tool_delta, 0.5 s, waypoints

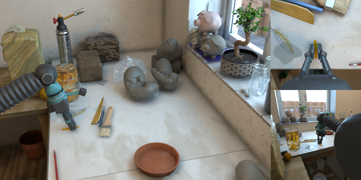R -263 684 969, 26 96 6, 24 0 -97, 9. Camera 740, -1 48 87, 100 3 0

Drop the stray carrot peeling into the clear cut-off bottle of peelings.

R507501476500500500499
